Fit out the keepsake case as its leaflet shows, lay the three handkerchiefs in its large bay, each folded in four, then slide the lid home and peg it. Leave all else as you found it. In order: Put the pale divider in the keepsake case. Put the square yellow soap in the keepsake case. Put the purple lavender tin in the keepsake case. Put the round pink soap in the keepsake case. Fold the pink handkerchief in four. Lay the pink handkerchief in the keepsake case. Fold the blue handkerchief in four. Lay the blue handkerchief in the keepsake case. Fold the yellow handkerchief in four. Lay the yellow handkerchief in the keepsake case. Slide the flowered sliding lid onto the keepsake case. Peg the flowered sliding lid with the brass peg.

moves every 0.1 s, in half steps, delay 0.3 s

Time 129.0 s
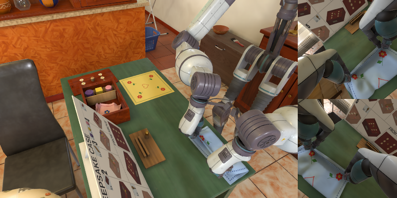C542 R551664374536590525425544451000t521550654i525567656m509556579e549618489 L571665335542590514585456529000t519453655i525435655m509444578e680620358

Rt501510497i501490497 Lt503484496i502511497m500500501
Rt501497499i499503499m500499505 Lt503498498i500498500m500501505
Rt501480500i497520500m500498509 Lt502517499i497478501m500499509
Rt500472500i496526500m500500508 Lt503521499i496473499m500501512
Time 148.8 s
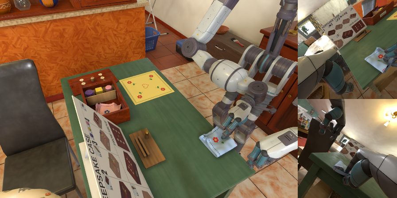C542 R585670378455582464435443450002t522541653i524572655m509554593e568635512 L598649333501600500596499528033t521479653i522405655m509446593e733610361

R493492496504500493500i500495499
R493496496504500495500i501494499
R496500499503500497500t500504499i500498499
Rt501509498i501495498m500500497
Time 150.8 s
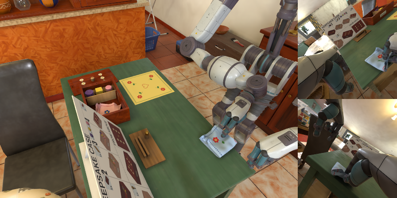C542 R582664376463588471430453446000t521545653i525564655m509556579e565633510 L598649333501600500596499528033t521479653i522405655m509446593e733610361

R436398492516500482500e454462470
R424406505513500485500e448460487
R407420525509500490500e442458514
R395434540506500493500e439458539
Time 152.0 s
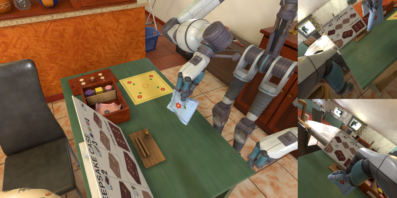C542 R532621389483598487422478441000t521545653i525564655m509556579e535611518 L598650333501600500596499528033t521479653i522405655m509446593e734610361

R380500534500510500500e481472543
R380500532500510500500e483472537
R380502532500510500500e485474531
R380504532499510502500e486476525
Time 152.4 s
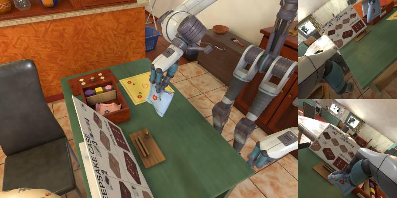C542 R505619398483598489419480445000t521545653i525564655m509556579e528602531 L598649333500600500596500528033t521479653i522405655m509446593e733610361

R380504532499510502500e488478521
R380504532499510502500e487478515
R380504532498512501500e487480511
R381502530498512501500
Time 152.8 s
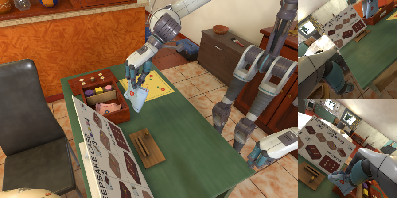C542 R484620403483598490416480450000t521545653i525564655m509556579e526598535 L598649333501600500596499528033t521479653i522405655m509446593e733610361

R392504529499510502500
R405500525499508502500
R432500518
R460502509499504502500
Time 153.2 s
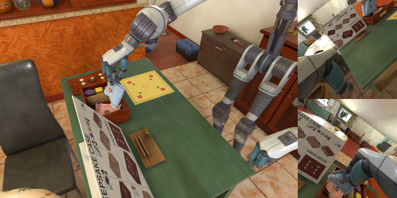C542 R460621410482598491412480457000t521545653i525564655m509556579e523594537 L598650333501600500596499528033t521479653i522405655m509446593e733610361

R484502504
hold
hold
hold
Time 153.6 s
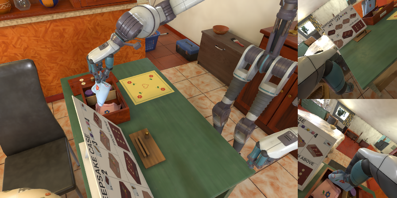C542 R447621413482598492411480460000t521545653i525564655m509556579e522592536 L598649333501600500596499528033t521479653i522405655m509446593e733610361

hold
hold
hold
hold
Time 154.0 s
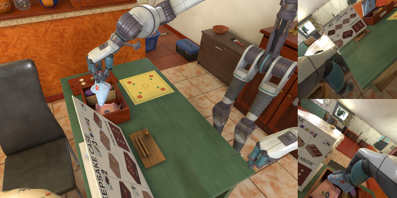C542 R447621413481598492411479460000t521545653i525564655m509556579e522592536 L598649333501600500596499528033t521479653i522405655m509446593e733610361

hold
hold
hold
hold
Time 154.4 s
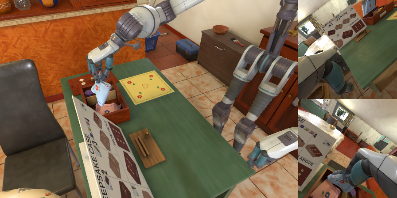C542 R447621413481598492411479460000t521545653i525564655m509556579e522592536 L598649333501600500596499528033t521479653i522405655m509446593e733610361

hold
hold
hold
hold
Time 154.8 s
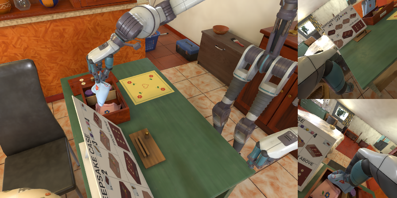C542 R447621413481598492411479460000t521545653i525564655m509556579e522592536 L598649333501600500596499528033t521479653i522405655m509446593e733610361

hold
hold
hold
hold
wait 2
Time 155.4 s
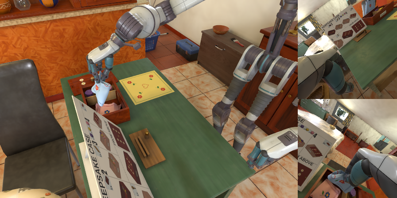C542 R447621413481598492411479460000t521545653i525564655m509556579e522592536 L598649333501600500596499528033t521479653i522405655m509446593e733610361

hold
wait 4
R494510500
R488524499499500502500
R481544494496500505500
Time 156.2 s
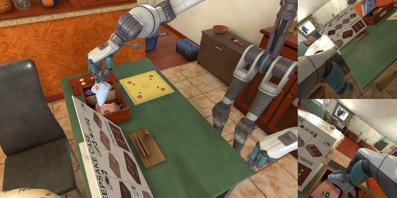C542 R447621413481598492411479460000t521545653i525564655m509556579e522592536 L598649333501600500596499528033t521479653i522405655m509446593e733610361

R475560493495500509500e513518498
R473566492495500509500
R476560491495500509500
R482560491495500509500
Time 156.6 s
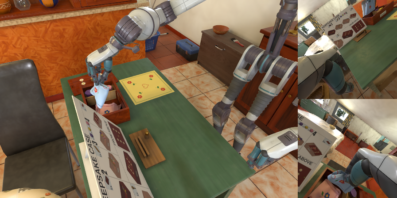C542 R445625413480598491411478460000t521545653i525564655m509556579e523593535 L598649333501600500596499528033t521479653i522405655m509446593e733610361

R489562495495500511500
R508554502492500512500
R528550512492500514500
R542542520494500513500e530532540
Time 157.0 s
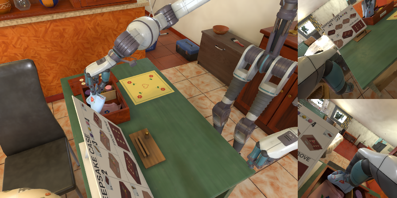C542 R439639411473596488413471461000t521545653i525564655m509556579e527599533 L598650333501600500596499528033t521479653i522405655m509446593e733610361

R544536521495500511500
R537526517
R528520510499498504500
R513510506
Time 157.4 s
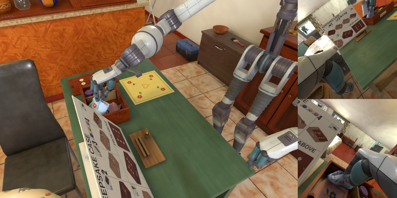C542 R443648412466593485415463462000t521545653i525564655m509556579e531605538 L598650333501600500596499528033t521479653i522405655m509446593e733610361

R506506502499500502500
hold
R500500500
hold
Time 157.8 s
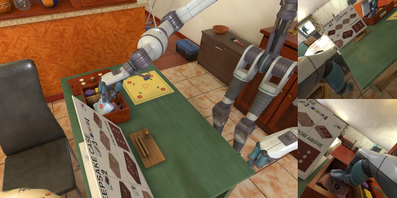C542 R449652415463591483417459462000t521545653i525564655m509556579e535608543 L598649333501600500596499528033t521479653i522405655m509446593e733610361

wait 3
Rt501510497i501492497m500499501
Rt501496499i499508500m500499506
Rt500482500i496526501m500501509
Rt500476500i496529500m500499511
Ri498522500m500499508
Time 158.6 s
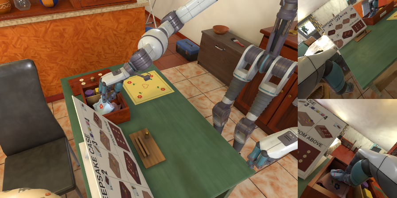C542 R449652415463591483417459463000t521545653i525564655m509556579e535608543 L598649333501600500596499528033t521479653i522405655m509446593e733610361

Rt500491500i499509499m500499505
hold
hold
hold
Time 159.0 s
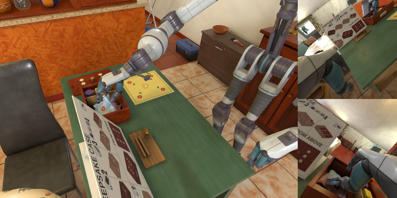C542 R449652415463591483417459463029t521524653i522592655m509554591e535608543 L598649333501600500596499528033t521479653i522405655m509446593e733610361

hold
hold
hold
R500498500501500496500 L496500505
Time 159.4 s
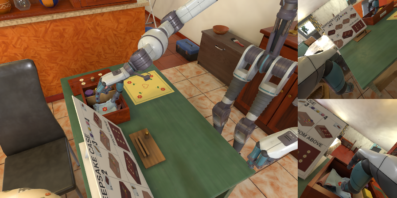C542 R449652415463591483417459463033t521521653i522594655m509555593e535608543 L598649333501600500596499528033t521479653i522405655m509446593e733610361

R502492501505500491500 L491502516
R501480502510500480500 L481502538
R503468503516500467500 L469504564501498498500
R512454508518500459500 L457506590
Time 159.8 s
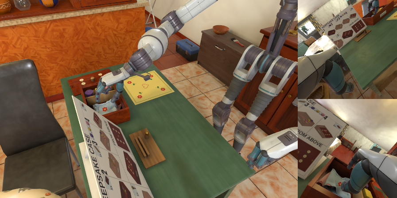C542 R449652415463591483417460463033t521521653i521594655m509555593e535608543 L598649334501600500596499528033t521479653i522405655m509446593e733610361

R530448517519498456500 L447508610
R549456539517498461500e470454516 L442506621501500498500
R563470570512496472500 L442504623501500496500
R571490600509494484500 L444506623
